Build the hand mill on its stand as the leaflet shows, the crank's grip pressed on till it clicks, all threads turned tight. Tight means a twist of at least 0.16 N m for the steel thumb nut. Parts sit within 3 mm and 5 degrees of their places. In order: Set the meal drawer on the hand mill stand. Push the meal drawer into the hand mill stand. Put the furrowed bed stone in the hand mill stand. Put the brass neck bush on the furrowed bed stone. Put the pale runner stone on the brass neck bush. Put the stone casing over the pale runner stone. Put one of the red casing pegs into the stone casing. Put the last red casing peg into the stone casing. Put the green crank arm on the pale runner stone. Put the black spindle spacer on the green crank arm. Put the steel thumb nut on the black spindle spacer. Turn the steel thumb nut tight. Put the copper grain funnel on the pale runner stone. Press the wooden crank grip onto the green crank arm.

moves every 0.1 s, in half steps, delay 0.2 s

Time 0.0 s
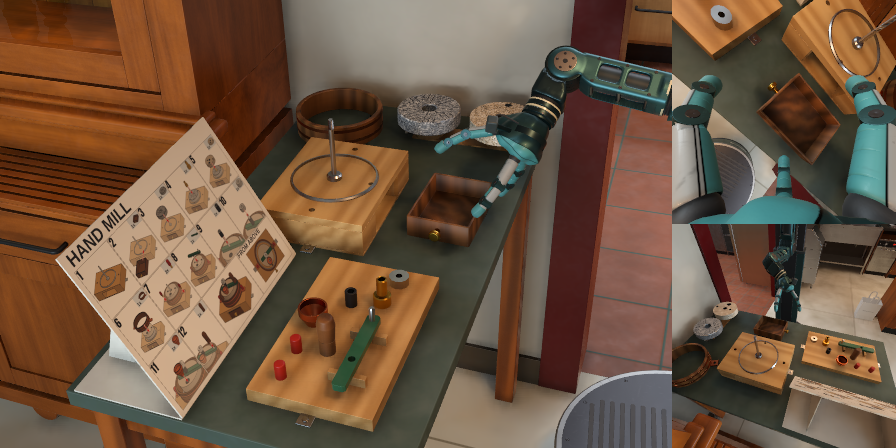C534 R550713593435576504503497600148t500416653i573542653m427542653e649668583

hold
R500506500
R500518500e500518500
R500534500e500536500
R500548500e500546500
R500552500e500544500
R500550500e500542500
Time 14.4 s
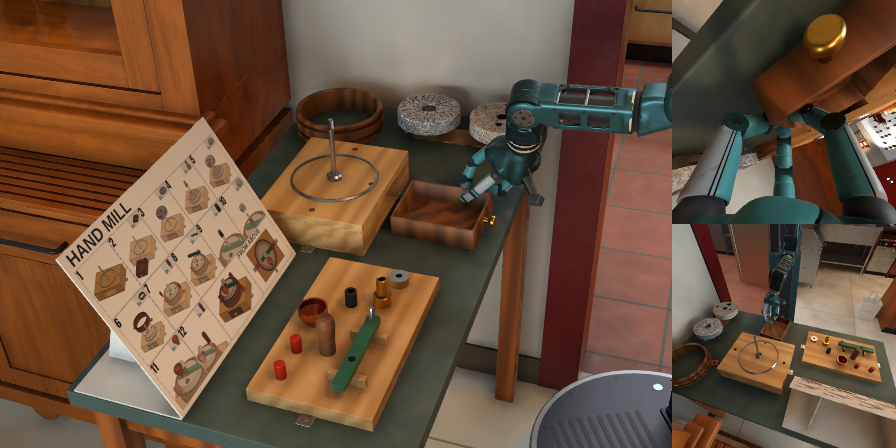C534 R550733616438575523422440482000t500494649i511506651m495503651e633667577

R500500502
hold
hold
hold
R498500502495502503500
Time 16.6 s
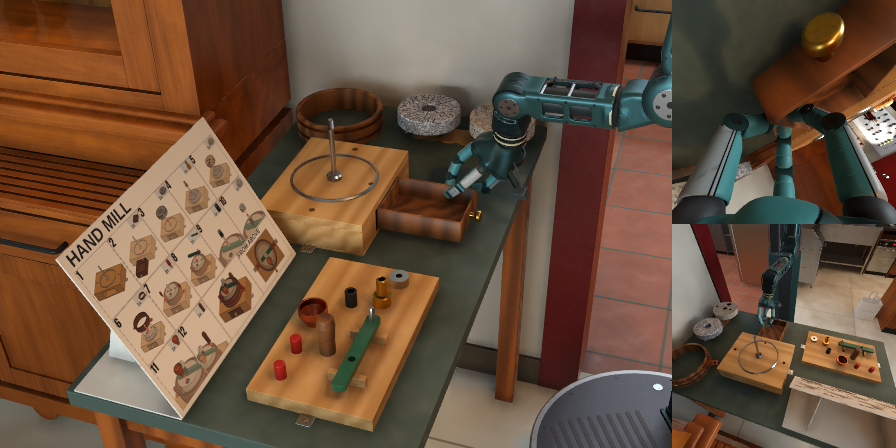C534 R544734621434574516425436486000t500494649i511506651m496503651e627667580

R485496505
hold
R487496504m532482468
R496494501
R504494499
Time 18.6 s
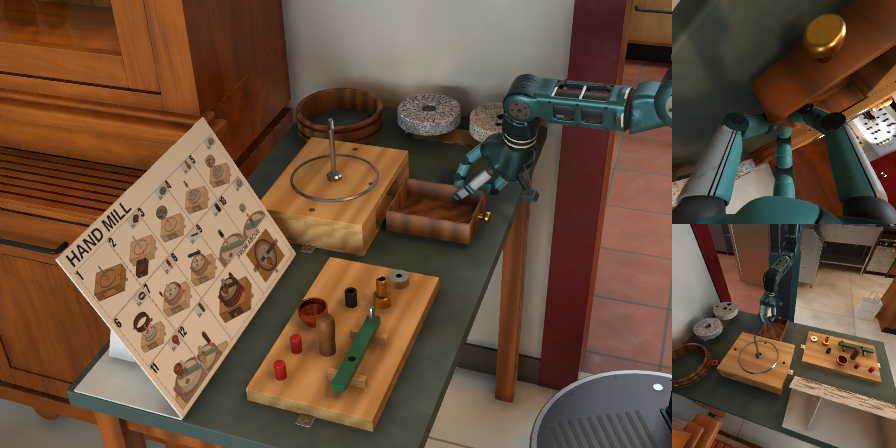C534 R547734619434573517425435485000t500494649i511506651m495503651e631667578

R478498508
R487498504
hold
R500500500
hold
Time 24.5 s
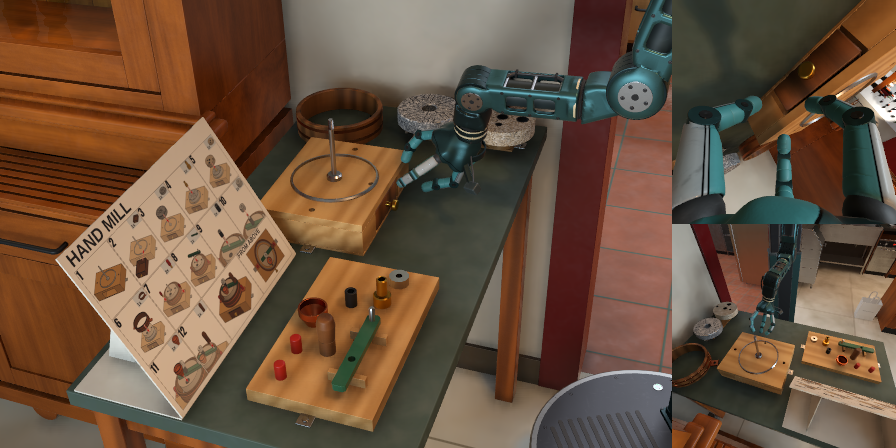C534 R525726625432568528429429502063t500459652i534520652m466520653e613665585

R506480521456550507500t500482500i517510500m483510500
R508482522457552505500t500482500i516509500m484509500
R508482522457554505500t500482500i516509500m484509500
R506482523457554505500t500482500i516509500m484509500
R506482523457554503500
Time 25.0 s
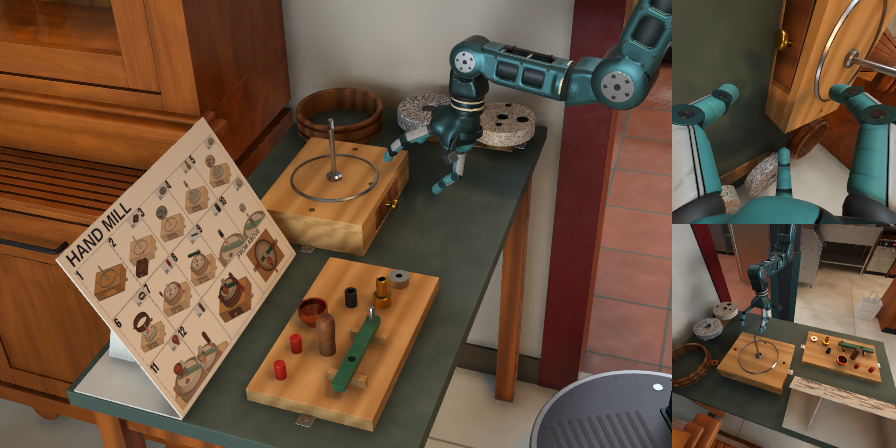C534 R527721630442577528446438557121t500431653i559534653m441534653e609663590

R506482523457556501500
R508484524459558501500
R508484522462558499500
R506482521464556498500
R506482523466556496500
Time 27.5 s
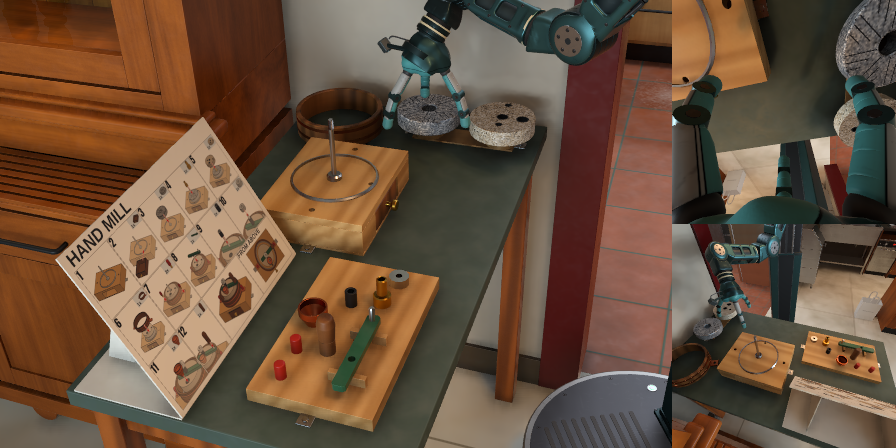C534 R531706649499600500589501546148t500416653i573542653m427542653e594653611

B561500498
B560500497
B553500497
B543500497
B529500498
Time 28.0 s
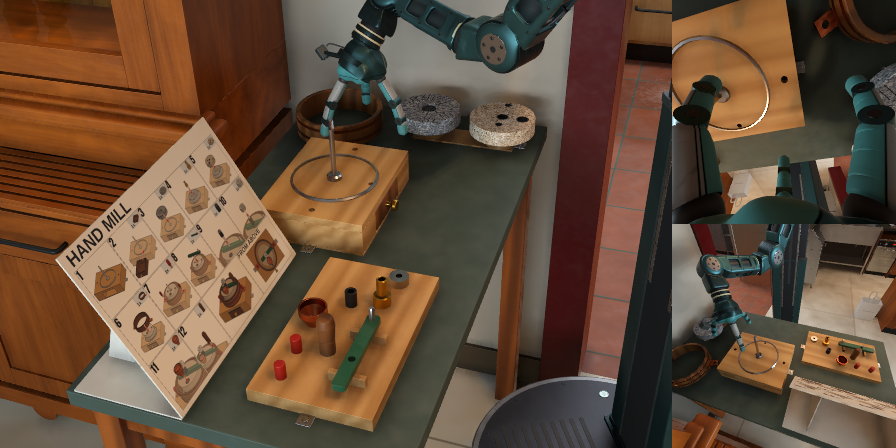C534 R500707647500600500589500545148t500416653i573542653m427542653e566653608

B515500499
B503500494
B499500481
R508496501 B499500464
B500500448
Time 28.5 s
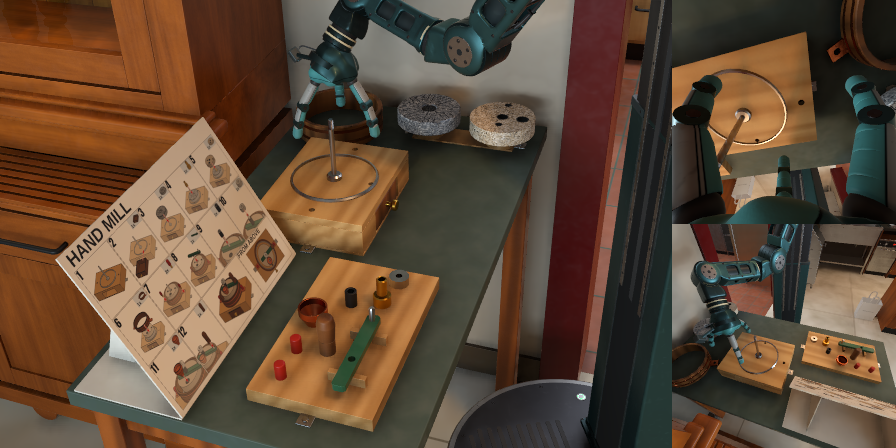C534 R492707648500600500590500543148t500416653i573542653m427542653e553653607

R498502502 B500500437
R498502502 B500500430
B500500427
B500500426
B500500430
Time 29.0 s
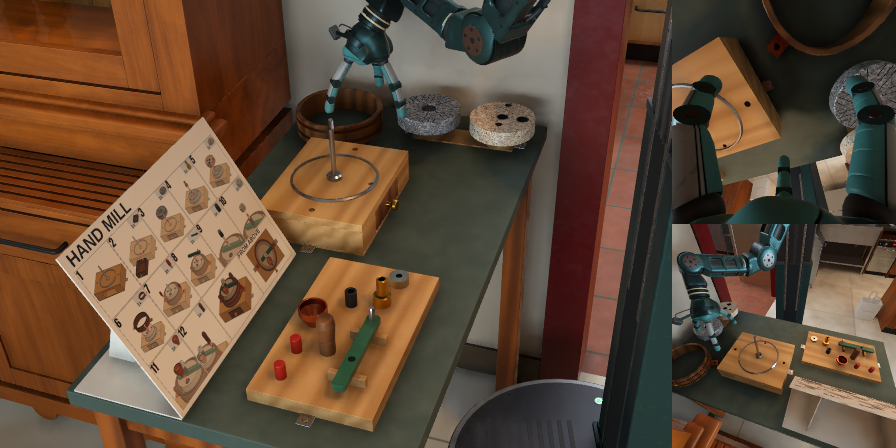C534 R508707669500600500597500525148t500416653i573542653m427542653e559653616

R500500500 B500500437
B500500449
B500500463
R498500499 B500500478
hold
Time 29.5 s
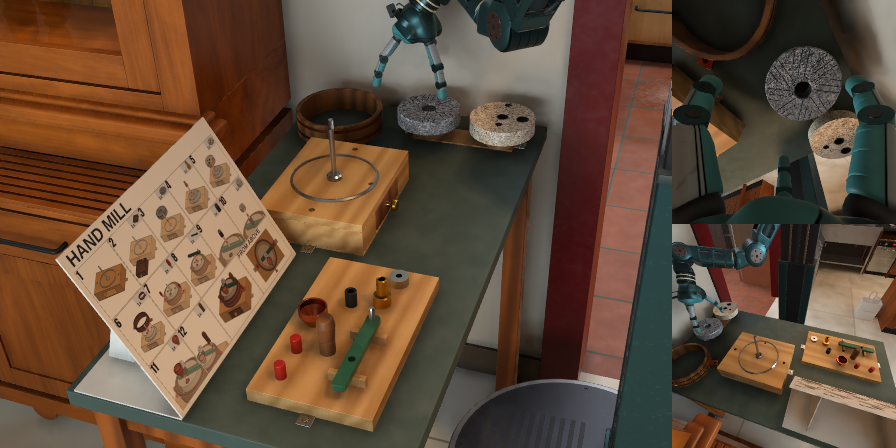C534 R533707689500600500600500501148t500416653i573542653m427542653e572653626

R497500497
hold
hold
hold
hold
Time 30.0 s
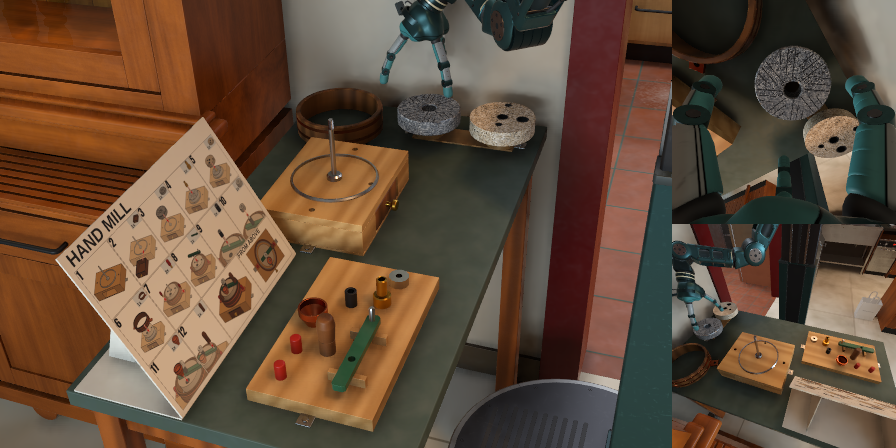C534 R535707690500600500600500500148t500416653i573542653m427542653e572653627

R503516503
R506534506
R508556512
R509568516
R509570514
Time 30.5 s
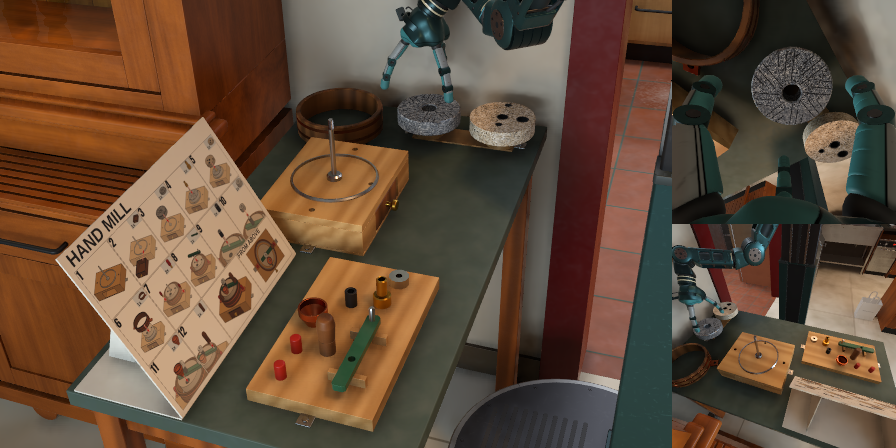C534 R535712691500600500600500500148t500416653i573542653m427542653e572653627

R507562510
R504548505
R501530502
R500514500500500500500
hold
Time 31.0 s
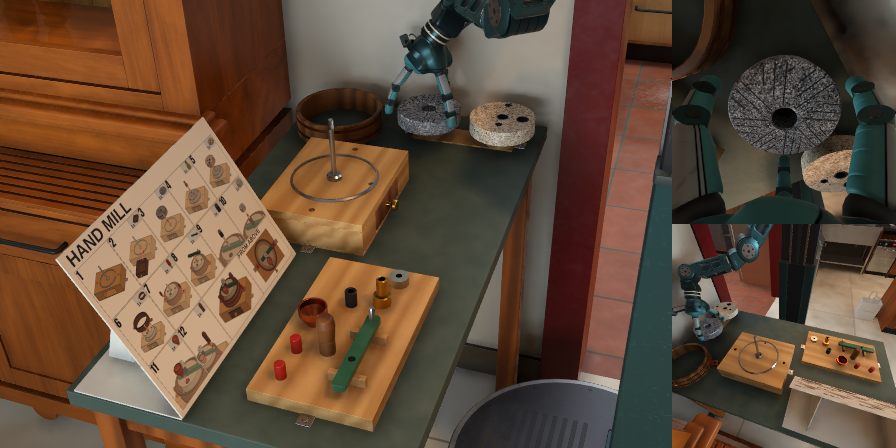C534 R537728693500600500600500500148t500416653i573542653m427542653e572649632

R500502500
hold
hold
hold
Rt500505500i496498500m504498500
R502500499
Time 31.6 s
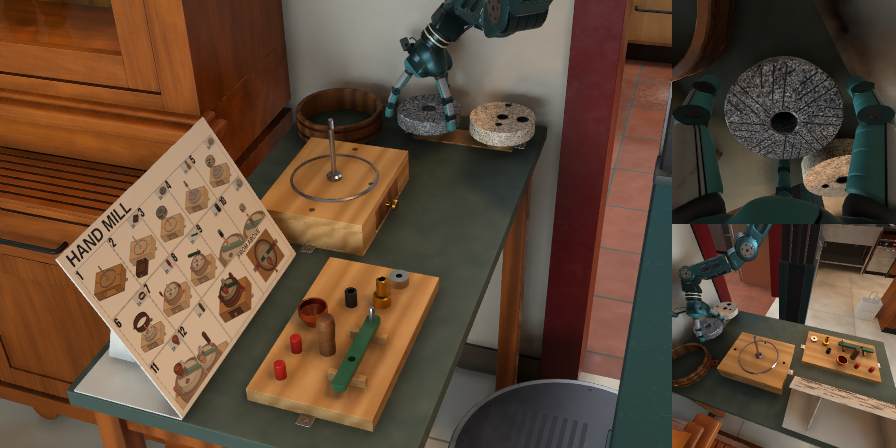C534 R537729693500600500600500500148t500416653i573542653m427542653e571648634

hold
Rt500503499i497498499m503498499
Rt500503500
Rt500503500i497498500m503498500
Rt500503500i496498500m504498500
Rt500503500i496498500m504498500
Rt500503500i496498500m504498500
Rt500499500i499499500m501499500
Rt500521503i471484502m529483502
Rt500545499i444468491m556468491
Rt500561491i428458474m573458474
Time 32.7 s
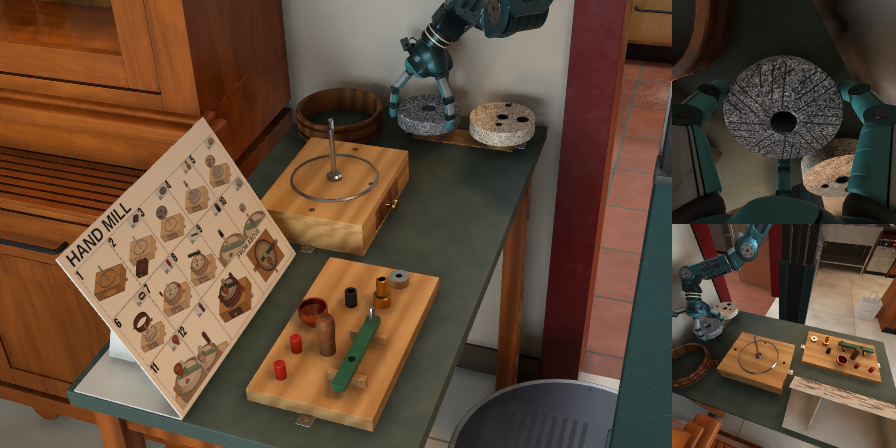C534 R537729693500600500600500500132t500425652i564537652m436537652e572649634

R499496498
R497480497
R493460490
R480434477
R469412457
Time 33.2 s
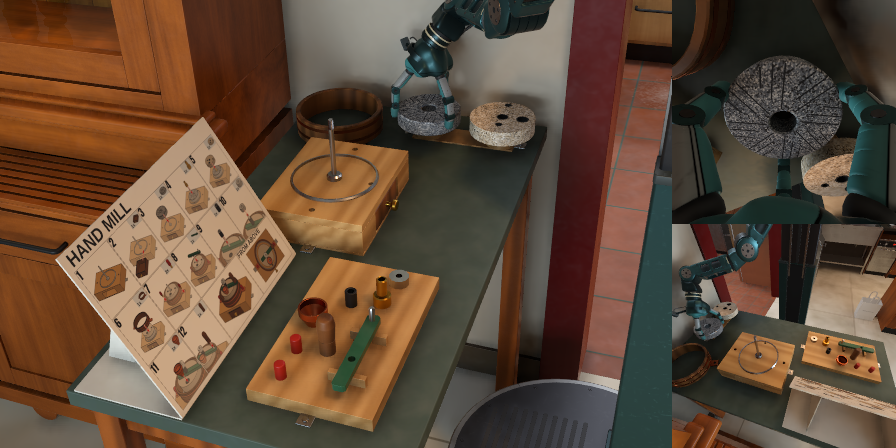C534 R537729693500600499600500500127t500427653i561535653m438536653e572649632

R459408440
R451410434
R448416429
R445418427
R444422424
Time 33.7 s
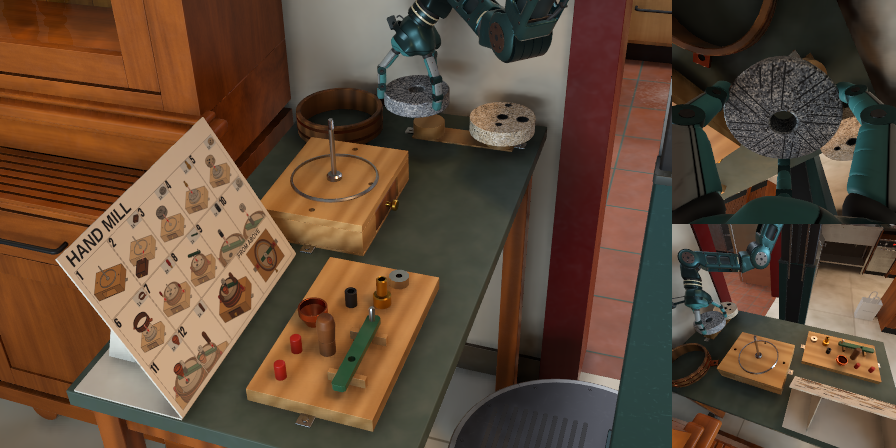C534 R527708679500600500600500500127t500427653i561535653m438536653e570658618

R443426422
R443432420
R439438417
R438448413
R436456411
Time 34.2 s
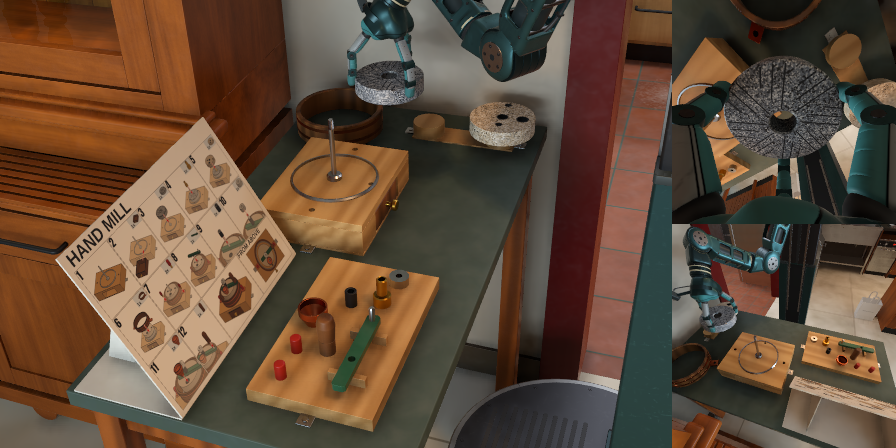C534 R514693661500600500600500500127t500428653i561535653m438536653e566660611

R436464411
R438472411
R441482414
R448490424
R458498440
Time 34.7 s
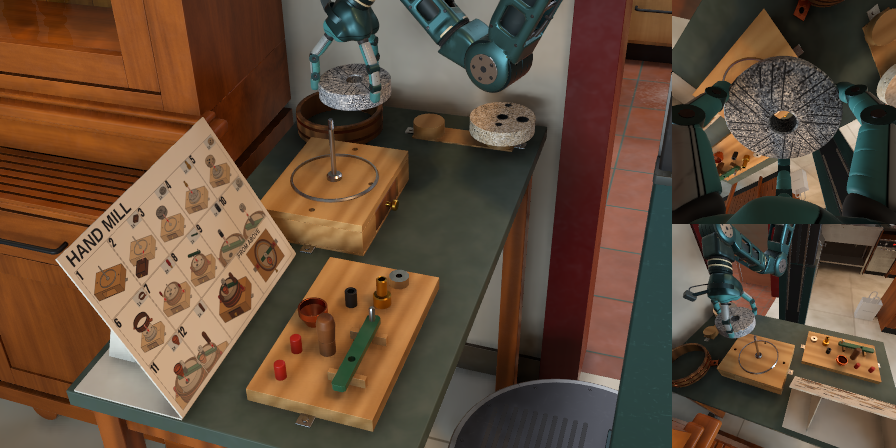C534 R497684638500600500600500500127t500427653i561535653m438536653e560660603

R469502457
R486502477
hold
Rm572457473
hold
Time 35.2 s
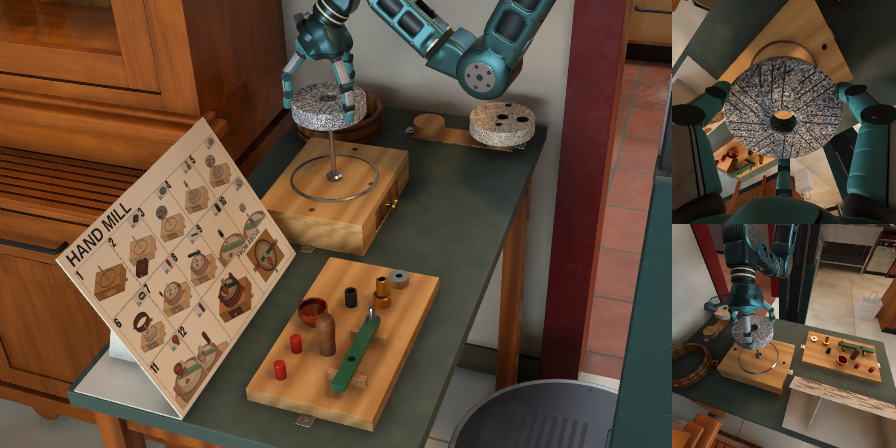C534 R487685624500600500600500500127t500427653i561535653m438536653e556660598

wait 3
Rm572457473
Rm572457473
R504490499m572457473
Rm572457473
R502490499500502500500m572457473
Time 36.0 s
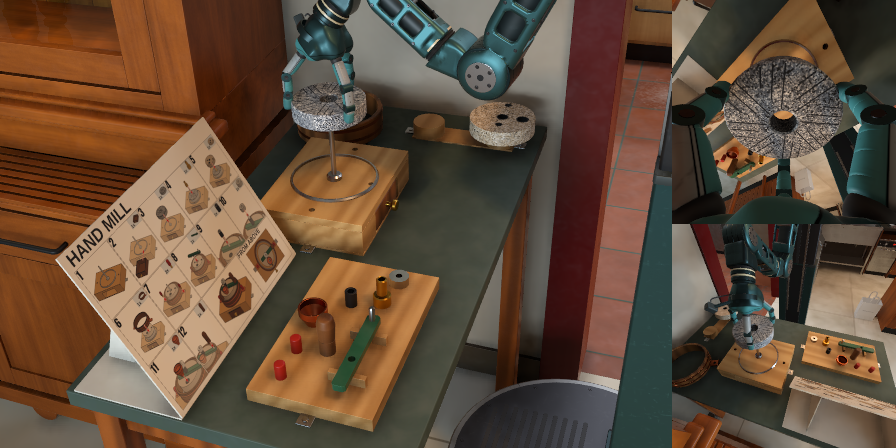C534 R487685624500600500600500500127t500428653i561535653m438536653e556660598

Rm572457473
Rm572457473
R502502499m572457473
R504518499503500501500m572457473
R504538499m572457473
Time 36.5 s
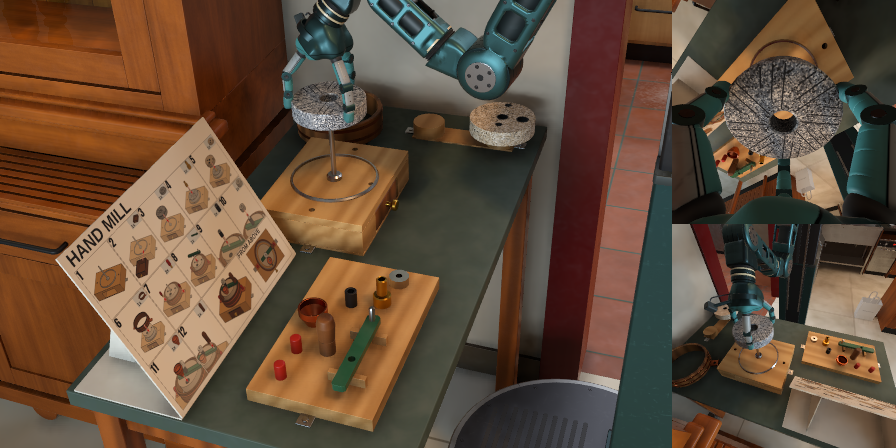C534 R487685624500600500600500499127t500428653i561535653m438536653e556660598

R504558499m572457473
R502572499m572457473
R502576499m572456473
R502574499m572456473
R502570499m572456473
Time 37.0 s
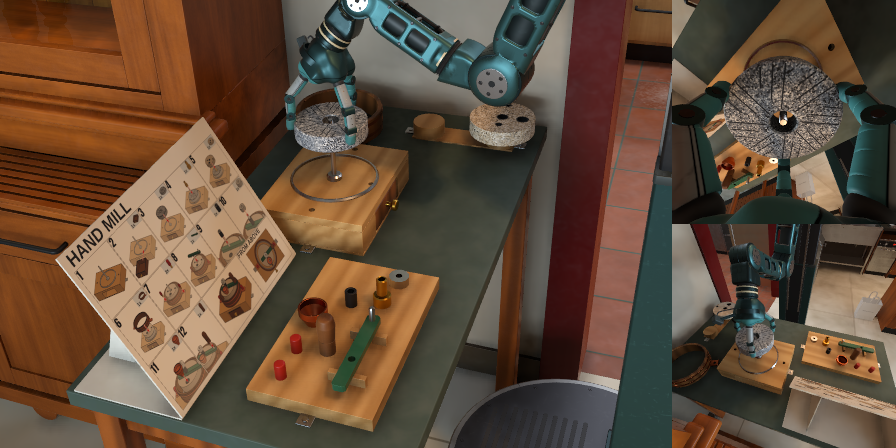C534 R487700624500600501600500499127t500428653i561535653m438536653e562663595

R502554499m572456473
R502532499m572456473
R502516499m572456473
R502510499m572456473
R502506499m572456473
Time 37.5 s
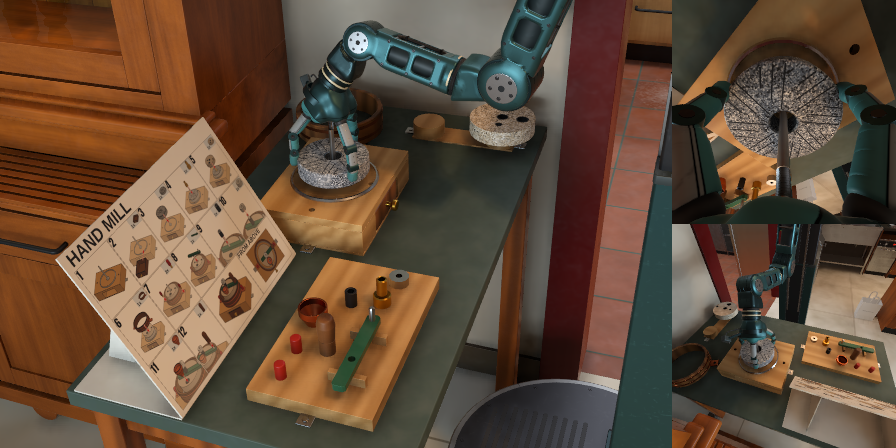C534 R488716624500600501600500499127t500428653i561535653m438536653e564663594

Rm572456473
Rm572456473
Rm572456473
Rm572456473
R502500499t500531500i460477497m540475497
Rt500501500i500500501m500500501
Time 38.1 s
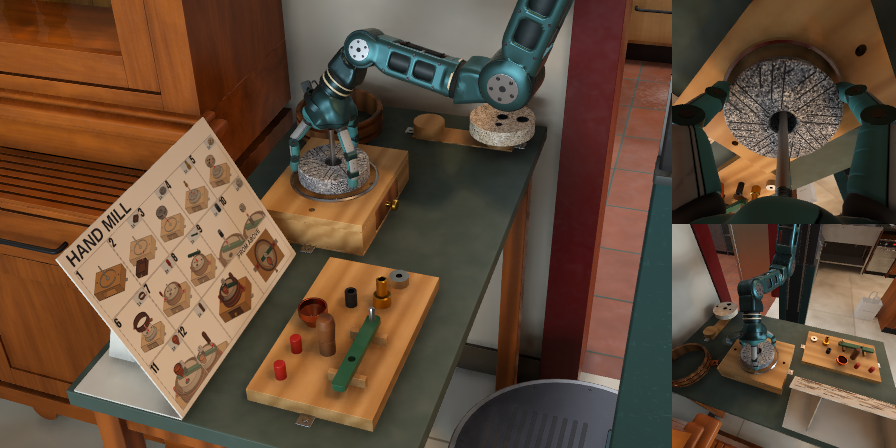C534 R487719624500600501600500499127t500428653i561535653m438536653e564663593

Rt500499500i501500500m499500500
Rt500499500i501501500m499501500
Rt500498500i501501500m499500500
Rt500498500i502501500m499501500
Rt500493500i506503500m495503500
Rt500496500
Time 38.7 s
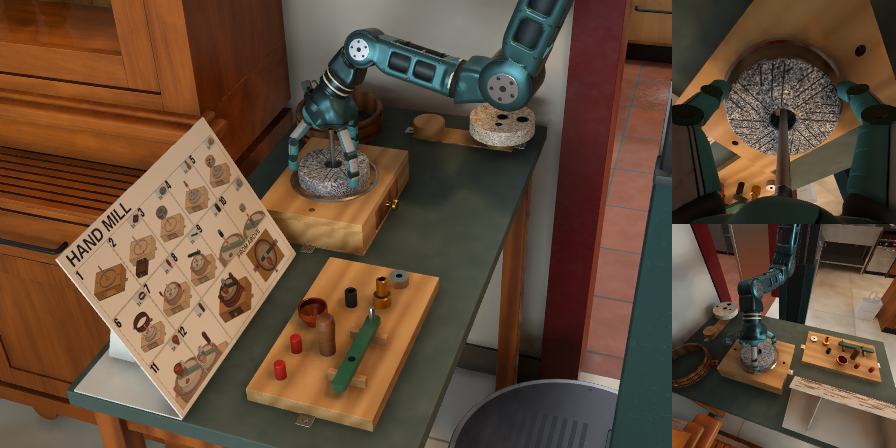C534 R487718624500600501600500499133t500424653i564537653m435538653e564663594

Rt500498500i503501500m498501500
hold
Rt500501500
R500502500
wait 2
R499482498t500497500i503502500m497502500
R500464494501498502500t500496500
R507458475502492512500
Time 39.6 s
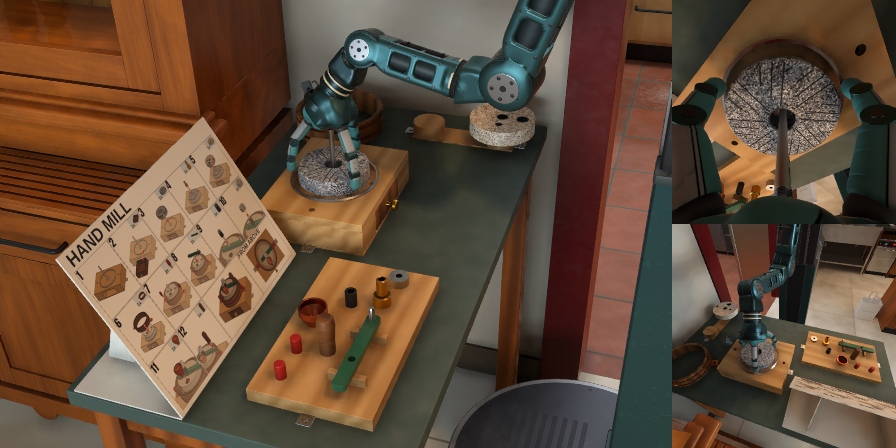C534 R488718624500600501600500499142t500420653i569540653m431540653e564663593

R518468450503486522500t500504500i498499500m503498500
R529480419505480530500t500511500i493496500m508495500
R534488398507476534500t500513500i491495500m510494500
R538496391506472532500t500510499i491495499m509495499
R538502389505468530500t500506499i492495499m509495499
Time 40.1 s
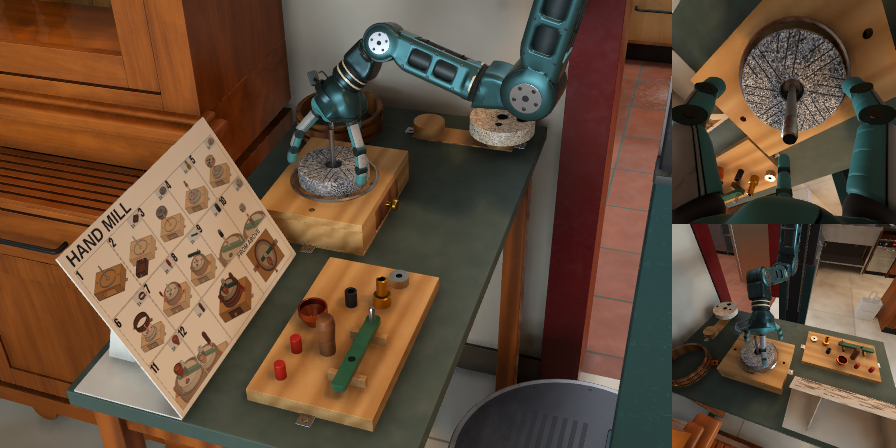C534 R490711615486599503599514508141t500422653i569540653m432539653e575666587

R536506390504466524500t500504500i491495500m510494500
R534508390501466516500t500504500i490494500m511494500
R532508391501468510500t500506500i490494500m511494500
R529506390501468504500t500508500i490494500m511494500
R529506390501466496500t500508500i490494500m511494500
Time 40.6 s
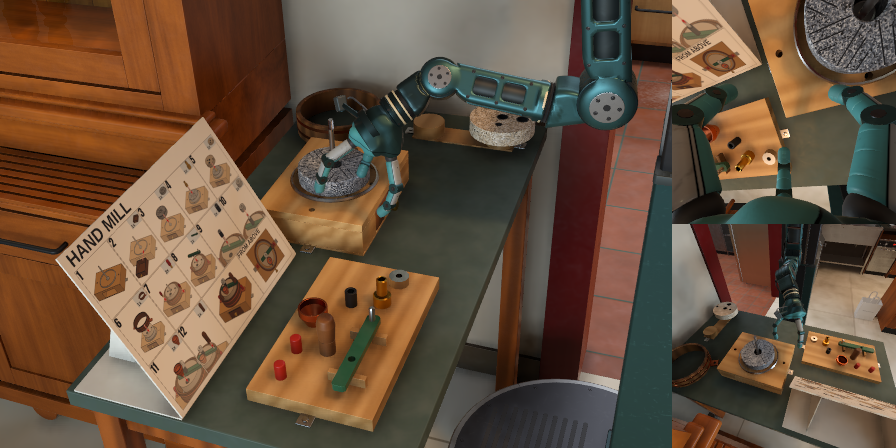C534 R499711586463593500587535536111t500433653i555532653m447531652e601666579

R528506392501466491500t500508500i490494500m511494500
R528504397502470487500t500508500i490494500m510494500
R524502406501472483500t500509500i490494500m510494500
R521500422501476483500t500509500i489494500m510494500
R516500440501482485500t500512500i489494500m510494500
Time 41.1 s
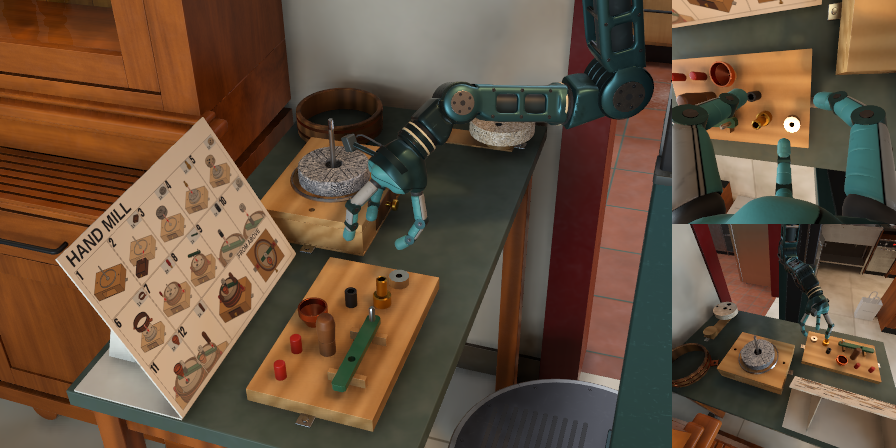C534 R508712555469595491573530562076t500447652i539522653m464521652e602665587

R510500465501490489500t500512500i489494500m510494500
Rt500512500i491495500m504498500
Rt500512500i495497500m504497500
Rt500512500i496498500
R500500500t500505498i492496497m508496497
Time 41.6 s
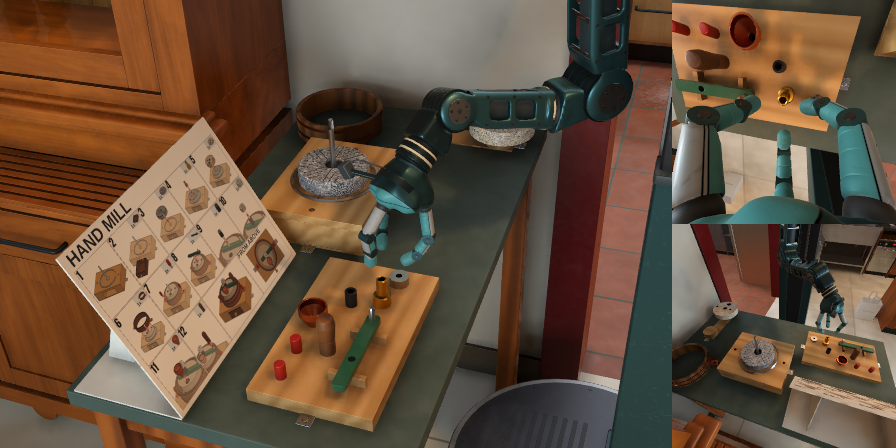C534 R511712544479597489568523570044t500464652i524514653m476514652e597666587

Rt500519492i474485485m526485486
Rt500503500i501500500m500500501
Rt500511497i489494495m510494495
Rt500494505i514508507m486508507
hold
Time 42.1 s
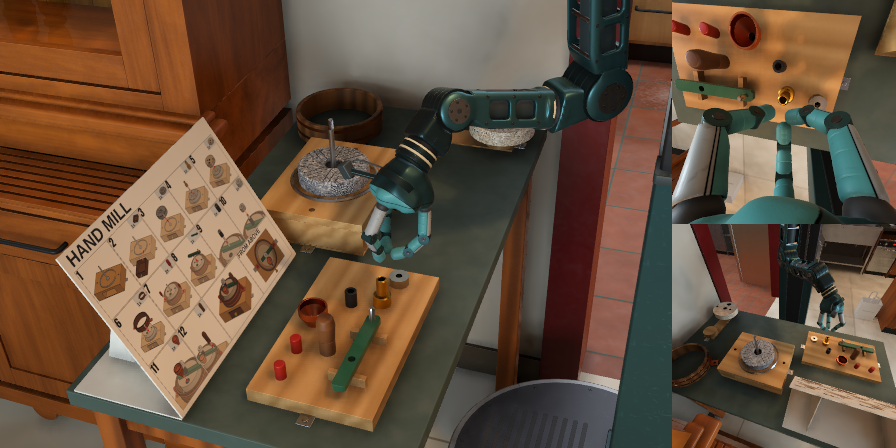C534 R511712544479597489568523570008t500481648i507504646m492504646e597666587

Rt500494503
R498500501
hold
hold
hold
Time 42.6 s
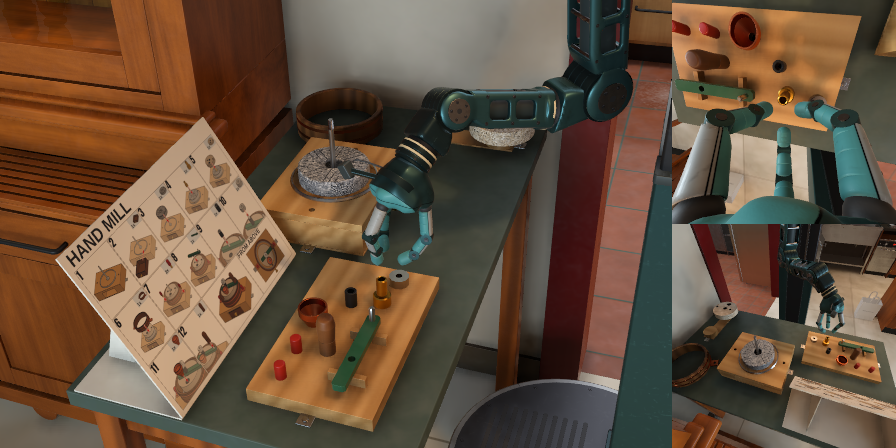C534 R511712544479597489568523570032t500476653i521512652m479512653e597666587

R496506499503500495500
R491514497506500486500
R483524493512500477500
R480534490514500472500
R482546491512500477500
R490552495508500485500
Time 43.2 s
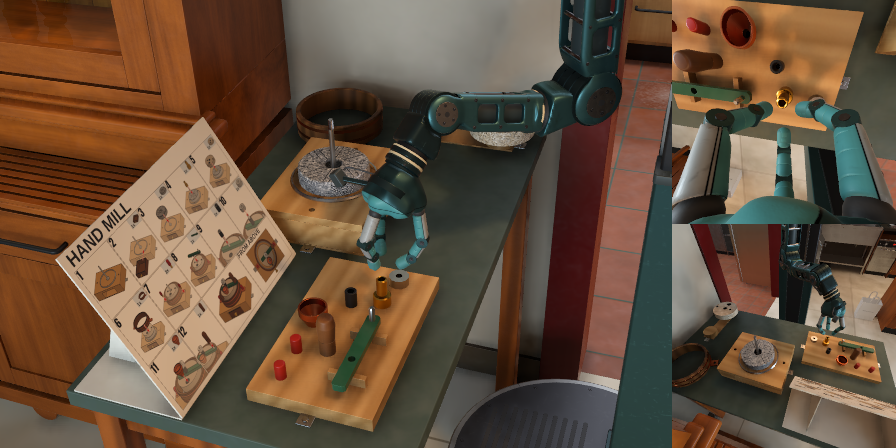C534 R509715544487599493570514571032t500476653i521512652m479512653e590667584

R497546499504500492500
R501534502
R503518501
hold
R500502500
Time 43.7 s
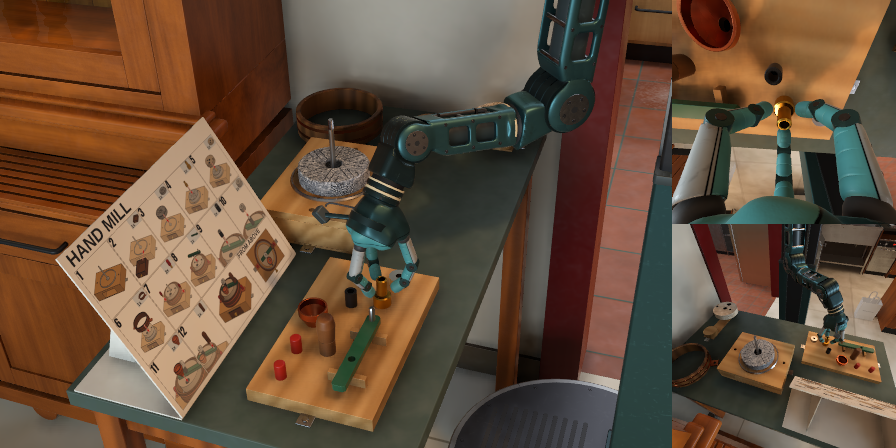C534 R507727543500600500570500571032t500476653i521512652m479512653e581667580

hold
hold
hold
R499498498t500505500i496498500m505497500
hold
R497500499t500505500i496497500m505497500
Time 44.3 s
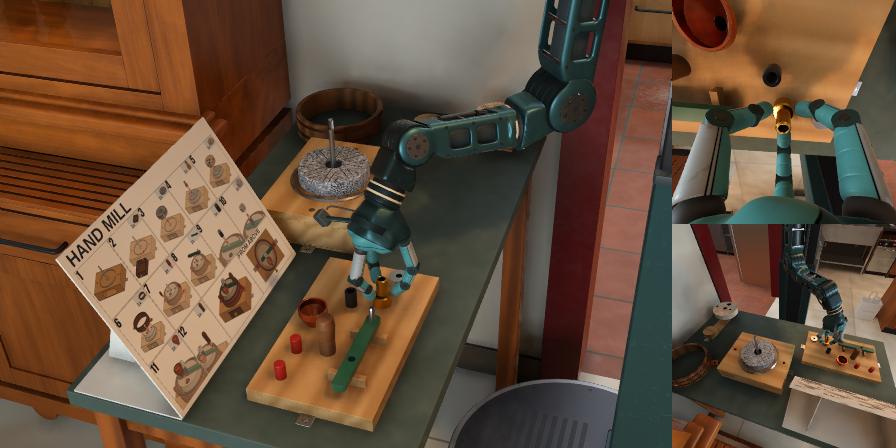C534 R507728543500600500570500571032t500476653i521512652m479512653e581667580

Rt500505500i496497500m505497500
Rt500505500i496497500m505497500
Rt500505500i496497500m503498499
Rt500505500i495497500m500500499
Rt500501500i499499500m503498499
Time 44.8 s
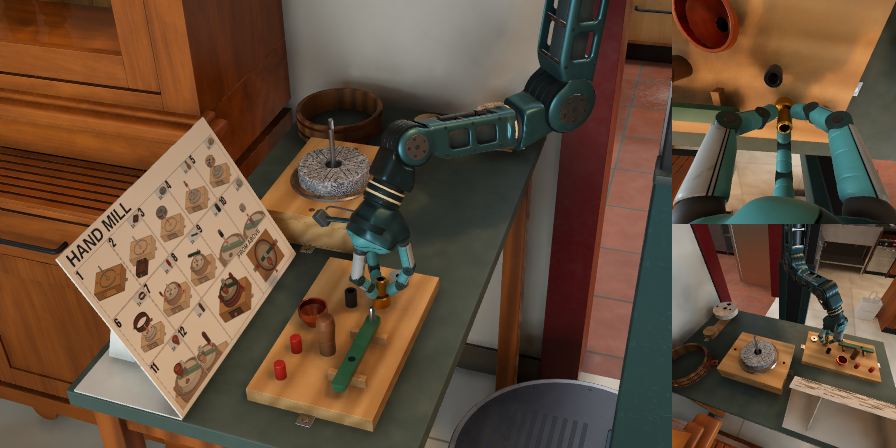C534 R507728543500600500570500571017t500484653i515509653m485508653e581667580

Rt500508496i489494494m513493494
Rt500514492i482490488m521488488
Rt500515491i481489487m521488487
R500496500t500514492
R499480504t500513493
R497462511499500503500
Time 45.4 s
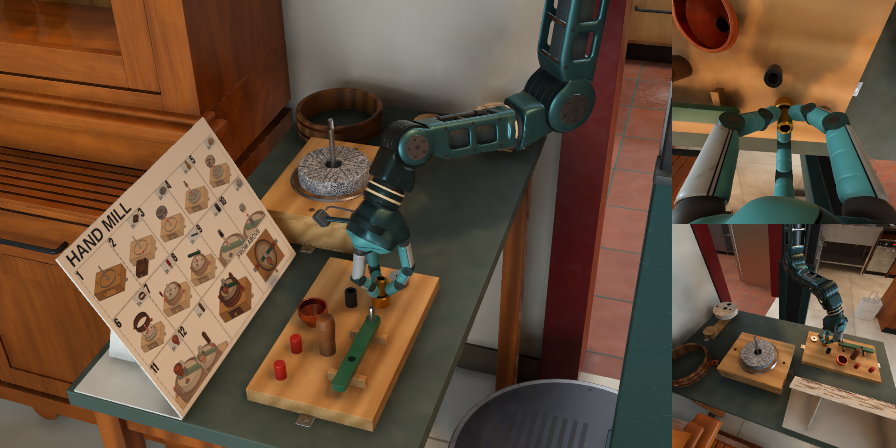C534 R507728543500600500570500571012t500487652i513507652m487508653e581667580

R492452534497502518500
R487448557496504533500t500513493i480489487m522488486
R483448579494504546500t500515492i478488485m524486484
R478448593494506552500t500517490i476487483m526485481
R478450602498508553500t500518490i474486482m528484481
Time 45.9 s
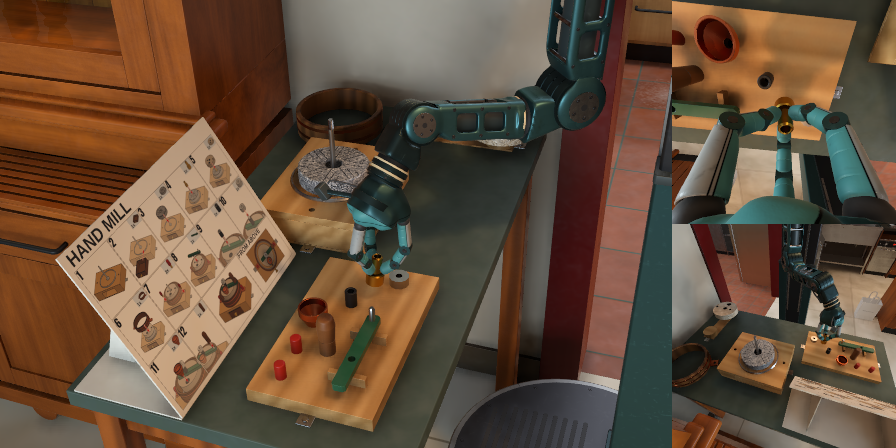C534 R505719549488599498571510570012t500487651i513507652m487508653e588667583

R476450600499510549500i475486482
R473450599503510541500i475487482
R473448599506510532500i474487482m528485480
R477444598506510519500i474487482
R481440598506510506500i474487482m528485480
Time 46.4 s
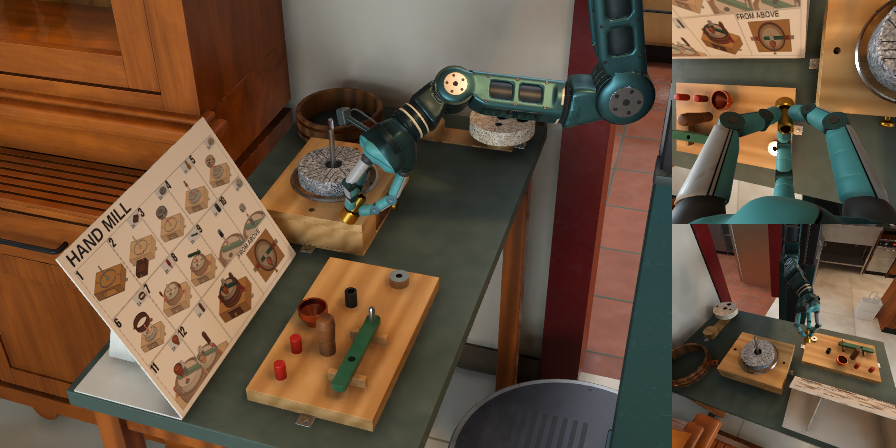C534 R498705574447585497564542564011t500488651i513507652m487508653e605665580

R481438597506508492500i474487482m527485480
R481438597503508478500i474487482m528485480
R479440597501510464500i474487482m527485481
R478448593497510453500i474487482m527485481
R476456588493510446500t500517490i474487482m527485481
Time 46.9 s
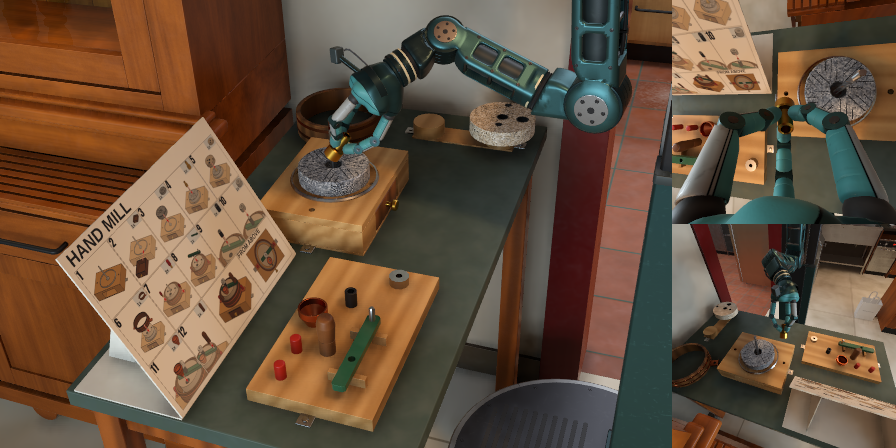C534 R493690600446584505568540561011t500488651i513507652m487507653e592667579

R475468579490508444500i474487482m527485481
R480486561490506449500i474487482m528485481
R487502544492504456500i474487482m528485480
R494506521496504474500i474488482m528485480
R498502507i474488482m528485480
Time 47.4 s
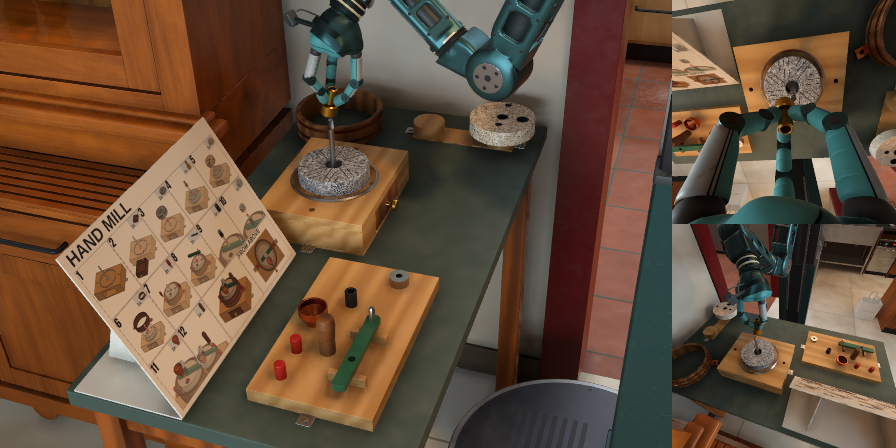C534 R488681622488599501584509554011t500488651i513507652m487507653e557660600

Ri473488482m528485480
Ri473488482m528485480
Ri473488481m528486480
Ri473488481m528486480
Ri473488481m528486480
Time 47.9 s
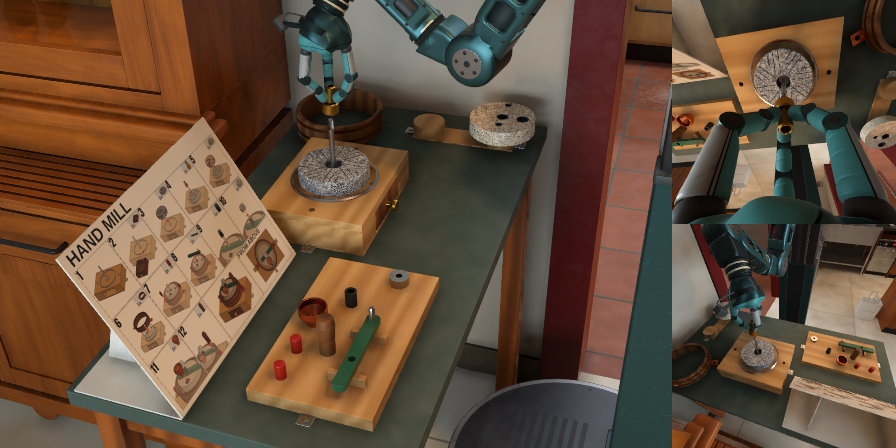C534 R488682624500600500585500553011t500488651i513507652m487507653e552657604

Ri473488481m528486480
R499500498i473488481m528486480
R499506498501500497500i473488481m528486480
R497514497503498495500i473488481m528486480
R495516497i473489481m528486480
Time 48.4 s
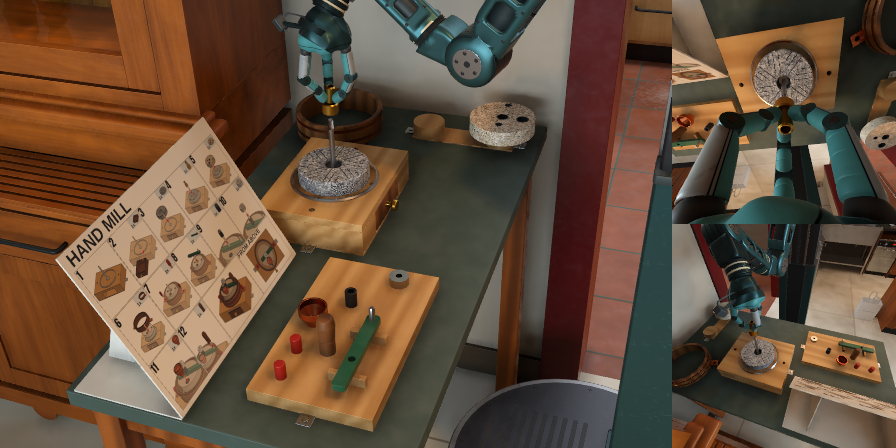C534 R488682624500600500585500553011t500488651i513507652m487507653e552657604

R497514499501500497500i473489481m528486480
R500514500i473489481m528486480
R500512500i473489482m528486480
R502510499i473489482m528486480
R502510499i473489482m528486480
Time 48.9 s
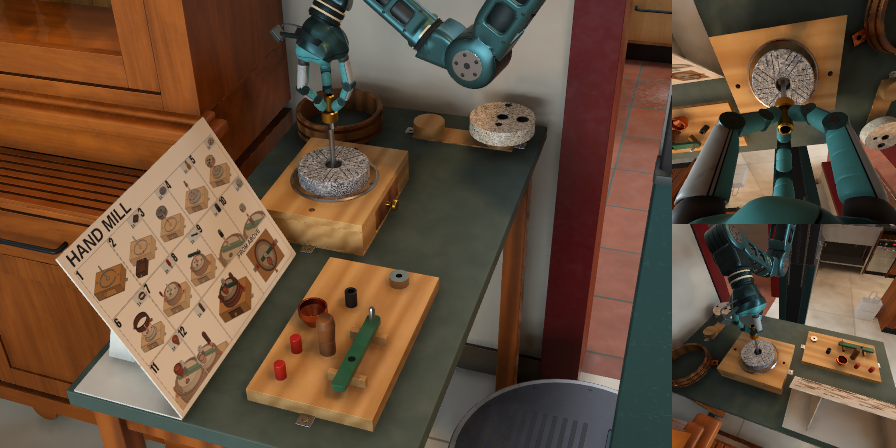C534 R487686624503600501585497553011t500488651i513507652m487508653e552657603

Ri473489482m528486480
Ri473489482m528486480
Ri473489482m528486480
Ri473490482m529486480
R500502500t499521487i468486476m534483473
R500516500t499534474i456478455m545476451
R500536500t499539466i453476442m548473438
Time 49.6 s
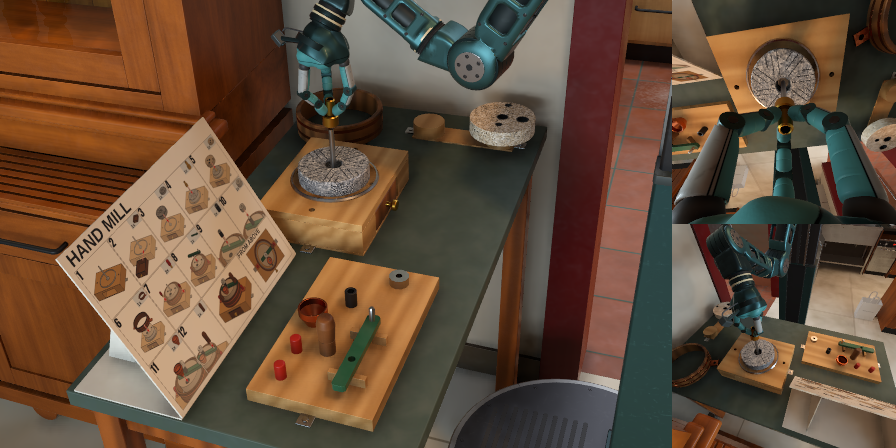C534 R487688624503600501585497553011t500488651i513507652m487508653e552658602

R500552500i453476442m549473438
R500560500t499537468i453476442m549473436
R502566499t499536469i453476443m549473436
R504564499t499536470i453476443m549473436
R504552499t499536470i453476443m549473436
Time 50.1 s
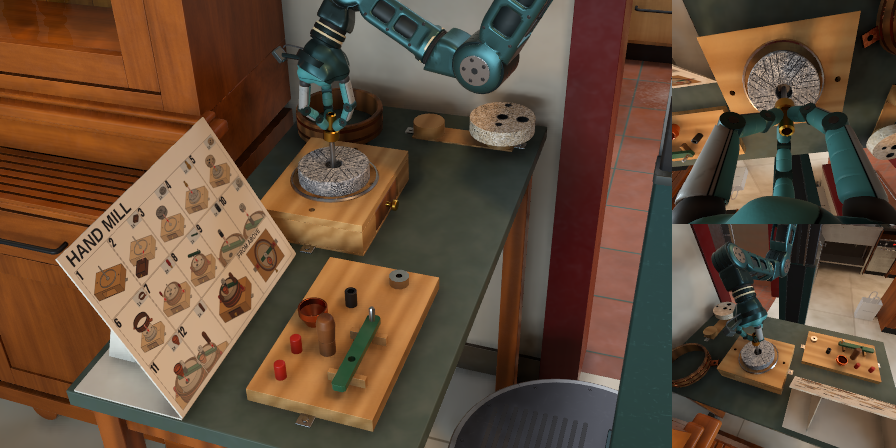C534 R487698624503600501585497553009t500490649i512507651m487508652e555659601

R504540499t499536470i453476443m549473436
R504532499t499535470i453476443m549473436
R504528499t499535470i453476443m549473436
R504528499t499535471i453476443m549473436
R504532499t499535471i453476443m549473438
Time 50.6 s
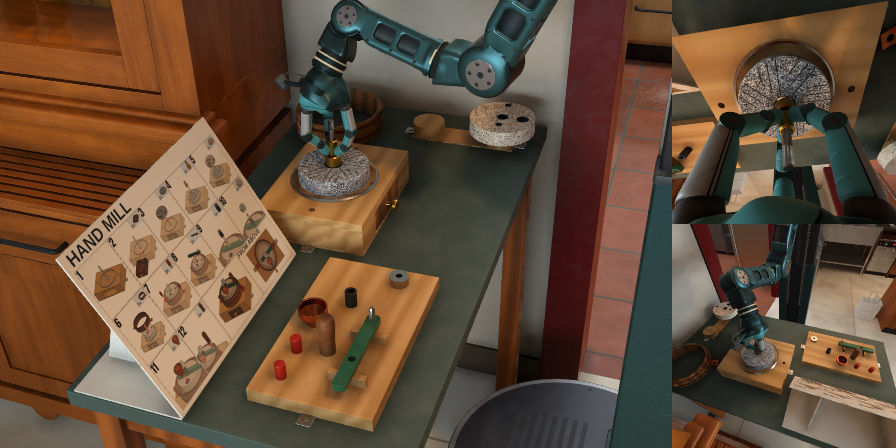C534 R487710624503600501585497553009t500490650i512507651m487508652e557660599

R506538500t499534472i453477443m549473439
R506542500t499534473i453477444m549473440
R506544500t499534473i453477444m549473440
R506540498t499533473i453477444m550473439
R508536499t500535468i456474446m549472442
